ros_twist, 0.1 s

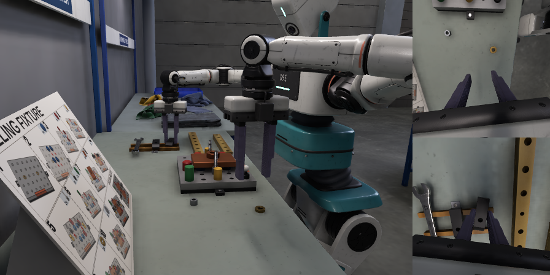R 473 -354 29, 0 0 -100, -96 27 0, 29. L 347 320 128, 0 0 -100, -99 -12 0, 52. Base. Camera 575 950 372, -18 -95 -25, -98 19 2

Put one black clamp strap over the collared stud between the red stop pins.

right_twist: {linear: {x: 0.000, y: 0.000, z: 0.000}, angular: {x: 0.00, y: 0.00, z: 0.00}}
right_gripper: {position: 0.000}
left_twist: {linear: {x: 0.000, y: 0.000, z: 0.000}, angular: {x: 0.00, y: 0.00, z: 0.00}}
left_gripper: {position: 0.052}
cmd_vel: {linear: {x: 0.000, y: 0.000}, angular: {z: 0.00}}
